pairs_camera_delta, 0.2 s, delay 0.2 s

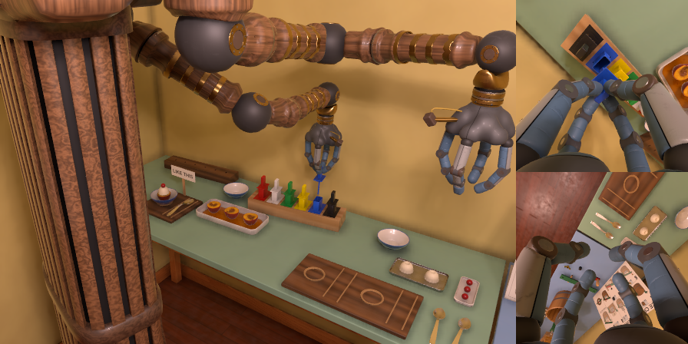R 466 21 959, -1 90 43, 72 -30 63, 55, tips 0 -37 179, 27 0 179, 0 37 179, -27 0 179. L 233 -14 1595, -2 90 44, -42 39 -82, 17, tips 0 17 177, 12 0 178, 0 -19 178, -12 0 178. Base. Camera 898, 1 -90 -43

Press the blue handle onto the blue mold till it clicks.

R: position x=+0 y=+0 z=+0 rotation rx=-0.1 ry=+0.0 rz=-0.1 grip=-1 index index_x=-1 index_y=+0 index_z=+0 middle middle_x=+0 middle_y=+0 middle_z=+0 ring ring_x=+0 ring_y=+0 ring_z=+0 | L: position x=+1 y=+9 z=+3 rotation rx=-0.1 ry=+0.2 rz=-0.4 grip=-15 thumb thumb_x=+0 thumb_y=-31 thumb_z=-23 index index_x=-44 index_y=-1 index_z=-40 middle middle_x=+0 middle_y=+44 middle_z=-36 ring ring_x=+44 ring_y=+0 ring_z=-40 | base forward=+0 left=+0 turn_left=+0.0
